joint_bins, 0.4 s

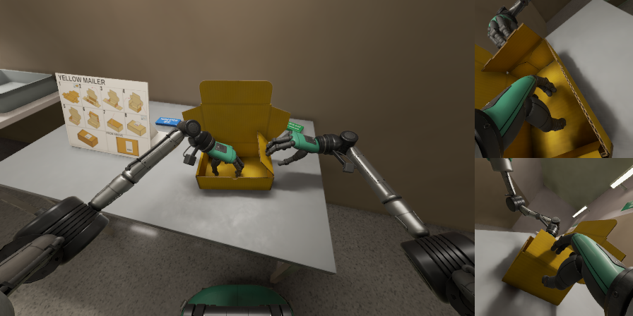R joints 39 34 -23 73 123 -81 -86, 521 -130 880, 2 74 -68, 1 68 74, 59, tips 15 10 124, 24 84 125, 6 84 125, -10 40 66, -22 39 60. L joints 53 25 -47 82 76 -76 -54, 519 39 797, 1 0 -100, 0 100 0, 61, tips 15 -8 124, 24 -86 125, 6 -83 125, -9 -40 66, -21 -39 59. Torso joints 221. Base. Head 0 38. Camera 149 -1 1271, 69 0 -73, 0 -100 0

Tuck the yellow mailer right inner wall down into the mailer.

137 133 107 143 95 144 148 131 128 132 128 128 124 128 128 124 128 128 128 128 128 128 128 128 128 128 128 128 128 128 121 128 128 128 128 131 128 128 129 128 128 128 126 129 127 126 128 128 128 128 128 128
